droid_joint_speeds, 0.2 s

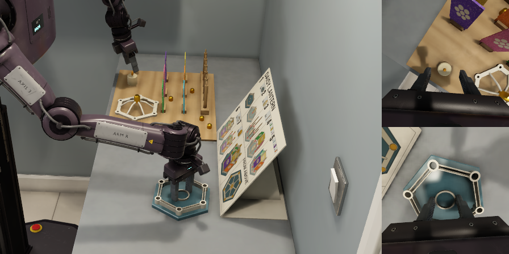R joints 37 3 -21 46 -58 -73 108, 561 -102 25, -1 0 -100, -58 -81 0, 46. L joints 63 108 -113 118 -29 -22 128, 245 501 91, 20 16 -97, 64 -77 0, 62. Torso joints 849. Base. Camera 768 -1345 1123, -12 82 -57, 98 18 4

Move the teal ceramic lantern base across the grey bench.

[-0.06, -0.14, 0.24, 0.30, -0.55, -0.37, 0.49, 0.68, 0.00, 0.02, 0.00, 0.01, 0.01, 0.01, -0.02, 0.44, -0.002, 0.000, 0.000, 0.00]
